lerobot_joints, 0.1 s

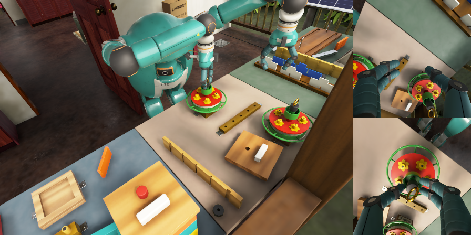R joints 132 37 -71 102 108 -95 -40, 394 50 144, 2 0 -100, -72 69 -2, 30, tips 0 -24 145, 12 24 146, -12 23 147. L joints 144 82 -100 94 -64 97 83, 506 300 191, -3 1 -100, 72 70 -2, 53, tips 0 36 145, 12 -35 147, -12 -35 147. Torso joints 377. Base. Camera 996 -331 654, -67 25 -70, 44 89 -10
{"right_j1.pos": 132.0, "right_j2.pos": 36.8, "right_j3.pos": -71.0, "right_j4.pos": 102.4, "right_j5.pos": 108.2, "right_j6.pos": -94.6, "right_j7.pos": -39.8, "right_grip.pos": 24, "right_thumb_x.pos": 0.0, "right_thumb_y.pos": -23.7, "right_thumb_z.pos": 145.2, "right_index_x.pos": 11.5, "right_index_y.pos": 23.6, "right_index_z.pos": 146.3, "right_middle_x.pos": -11.5, "right_middle_y.pos": 23.0, "right_middle_z.pos": 146.5, "left_j1.pos": 144.4, "left_j2.pos": 82.5, "left_j3.pos": -100.2, "left_j4.pos": 93.7, "left_j5.pos": -64.1, "left_j6.pos": 97.0, "left_j7.pos": 83.3, "left_grip.pos": 42, "left_thumb_x.pos": 0.0, "left_thumb_y.pos": 35.9, "left_thumb_z.pos": 145.4, "left_index_x.pos": 11.5, "left_index_y.pos": -34.5, "left_index_z.pos": 146.7, "left_middle_x.pos": -11.5, "left_middle_y.pos": -34.7, "left_middle_z.pos": 146.6, "t1.pos": 376.8, "forward.pos": 0.0, "left.pos": 0.0, "turn_left.pos": 0.0}

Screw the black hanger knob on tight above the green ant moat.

{"right_j1.pos": 130.1, "right_j2.pos": 36.0, "right_j3.pos": -68.7, "right_j4.pos": 102.3, "right_j5.pos": 106.5, "right_j6.pos": -96.6, "right_j7.pos": -65.5, "right_grip.pos": 24, "right_thumb_x.pos": 0.0, "right_thumb_y.pos": -23.8, "right_thumb_z.pos": 145.2, "right_index_x.pos": 11.5, "right_index_y.pos": 23.4, "right_index_z.pos": 146.3, "right_middle_x.pos": -11.5, "right_middle_y.pos": 23.4, "right_middle_z.pos": 146.5, "left_j1.pos": 144.3, "left_j2.pos": 82.5, "left_j3.pos": -100.3, "left_j4.pos": 93.7, "left_j5.pos": -64.1, "left_j6.pos": 96.9, "left_j7.pos": 83.3, "left_grip.pos": 43, "left_thumb_x.pos": 0.0, "left_thumb_y.pos": 36.2, "left_thumb_z.pos": 145.5, "left_index_x.pos": 11.5, "left_index_y.pos": -34.8, "left_index_z.pos": 146.7, "left_middle_x.pos": -11.5, "left_middle_y.pos": -35.1, "left_middle_z.pos": 146.7, "t1.pos": 377.0, "forward.pos": 0.0, "left.pos": -0.1, "turn_left.pos": 0.0}
